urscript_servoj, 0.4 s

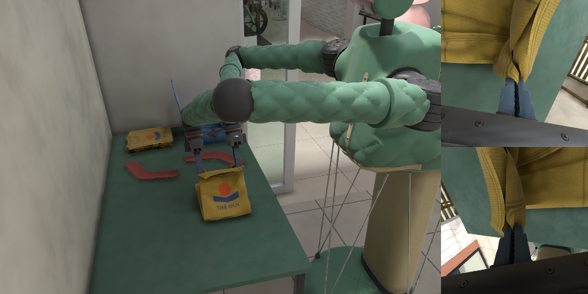R joints 77 57 -93 133 82 -56 75, 545 -103 155, 0 48 -88, 0 -88 -48, 3. L joints 102 3 -118 93 98 -91 -95, 696 -103 154, 0 48 -88, 0 88 48, 3. Torso joints 706. Base. Camera 791 1054 923, -13 -85 -50, -98 19 -7
servoj([1.3459, 0.9912, -1.6307, 2.3198, 1.4307, -0.9855, 1.3051]) # right
rq_move(247) # right
servoj([1.7797, 0.0548, -2.0679, 1.6286, 1.7179, -1.5803, -1.6592]) # left
rq_move(247) # left
set_torso([0.706])
set_base([0.000, 0.000, 0.0000])

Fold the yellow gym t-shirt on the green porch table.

servoj([1.2830, 1.0688, -1.6362, 2.2990, 1.4513, -0.9051, 1.1773]) # right
rq_move(255) # right
servoj([1.7307, -0.0300, -2.0833, 1.5350, 1.7112, -1.6171, -1.6640]) # left
rq_move(255) # left
set_base([0.000, 0.000, 0.0002])
